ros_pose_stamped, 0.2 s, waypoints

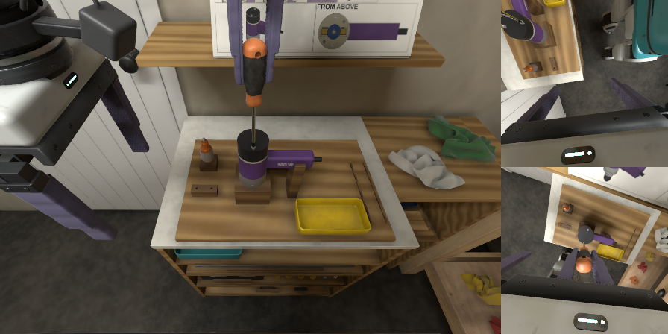R 471 -4 378, 0 0 -100, 14 -99 0, 33. L 319 174 306, 0 0 -100, -100 1 0, 128. Base. Head 0 52. Camera 145 0 563, 62 0 -79, 0 -100 0
right_pose: {position: {x: 0.4709, y: -0.0040, z: 0.3782}, orientation: {x: -0.998, y: -0.070, z: 0.001, w: 0.001}}
right_gripper: {position: 0.0327}
left_pose: {position: {x: 0.3192, y: 0.1738, z: 0.3059}, orientation: {x: -0.704, y: 0.710, z: -0.002, w: 0.001}}
left_gripper: {position: 0.1280}
base: {forward: 0.0000, left: 0.0000, turn_left: 0.000}
head: {pan: 0.002, tilt: 0.907}

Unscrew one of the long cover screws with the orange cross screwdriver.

right_pose: {position: {x: 0.4699, y: -0.0010, z: 0.3822}, orientation: {x: -0.977, y: -0.213, z: 0.001, w: 0.001}}
right_gripper: {position: 0.0001}
left_pose: {position: {x: 0.3195, y: 0.1737, z: 0.3059}, orientation: {x: -0.704, y: 0.710, z: -0.002, w: 0.001}}
base: {forward: 0.0000, left: 0.0001, turn_left: 0.000}
head: {pan: 0.002, tilt: 0.905}
